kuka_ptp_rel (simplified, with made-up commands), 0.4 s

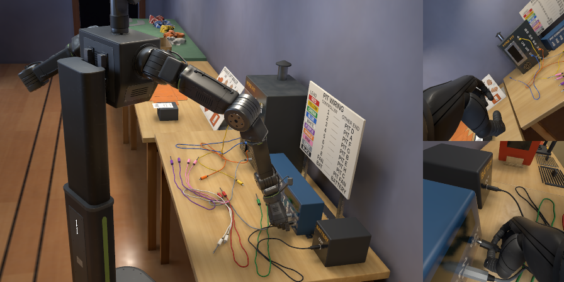R joints 56 64 -127 68 43 -31 -162, 358 -593 30, 56 -3 -83, -58 -73 -36, 2, tips 14 27 91, 16 46 92, 5 38 53, -8 36 47, -19 35 43. L joints -50 34 59 132 95 -60 -39, 300 400 345, 31 -14 -94, -85 40 -34, 13, tips 14 -21 90, 14 -57 92, 5 -36 62, -8 -34 55, -18 -33 50. Torso joints 934. Base. Camera -830 -1379 994, 64 65 -42, 73 -68 5

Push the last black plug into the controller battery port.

R: PTP_REL {A1 0.62, A2 0.39, A3 -0.14, A4 0.48, A5 0.56, A6 -0.81, A7 -1.00}
R: GRIP(0.0)
L: PTP_REL {A1 0.03, A2 0.05, A3 -0.04, A4 -0.07, A5 0.00, A6 0.01, A7 0.00}
L: GRIP(12.6)
